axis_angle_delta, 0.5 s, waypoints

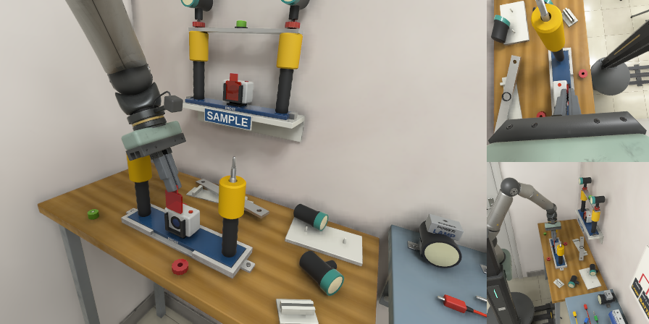R 106 -433 148, -42 1 -91, 1 100 0, 3. Base. Camera -216 -95 394, 41 -83 -38, -88 -46 7

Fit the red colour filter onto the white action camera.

position: 0.0 0.0 -3.4; rotation: -0.65 0.29 0.71 0.7; gripper: 0.0
base: 0.0 0.0 0.0
